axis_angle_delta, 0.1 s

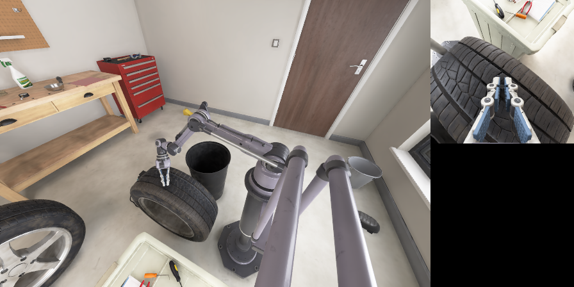R 516 78 674, -29 45 -84, 77 63 7, 7. Camera 36 403 1396, 33 -69 -64, -90 -43 0

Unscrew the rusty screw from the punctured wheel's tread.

position: 0.1 0.3 -1.1; rotation: -0.17 -0.13 0.98 5.9; gripper: 0.5
